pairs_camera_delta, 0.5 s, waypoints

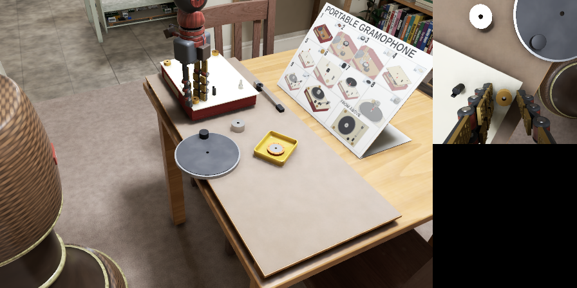R -61 -134 999, 0 76 65, -61 52 -61, 37. Base. Camera 658, 0 -76 -65

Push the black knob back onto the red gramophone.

position x=+7 y=-6 z=-37 rotation rx=+0.3 ry=+7.4 rz=+6.7 | base forward=+0 left=+0 turn_left=+0.0
